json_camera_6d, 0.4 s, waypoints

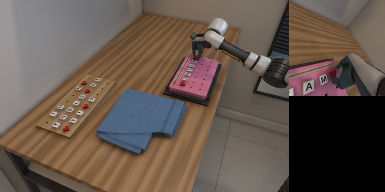R 269 -209 1243, 0 75 66, -33 -62 71, 10, tips 16 29 124, 15 62 126, 6 45 63, -10 43 56, -22 42 51. Base. Camera 710, 0 -76 -65
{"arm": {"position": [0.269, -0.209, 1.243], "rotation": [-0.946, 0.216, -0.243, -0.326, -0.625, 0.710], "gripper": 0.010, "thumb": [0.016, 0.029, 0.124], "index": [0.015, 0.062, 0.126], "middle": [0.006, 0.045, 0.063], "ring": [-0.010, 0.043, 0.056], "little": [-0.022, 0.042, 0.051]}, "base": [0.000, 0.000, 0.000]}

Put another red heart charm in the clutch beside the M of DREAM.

{"arm": {"position": [0.269, -0.209, 1.244], "rotation": [-0.946, 0.215, -0.244, -0.325, -0.625, 0.710], "gripper": 0.015, "thumb": [0.016, 0.024, 0.124], "index": [0.015, 0.067, 0.126], "middle": [0.006, 0.044, 0.063], "ring": [-0.010, 0.043, 0.056], "little": [-0.021, 0.042, 0.051]}, "base": [0.000, 0.000, 0.000]}
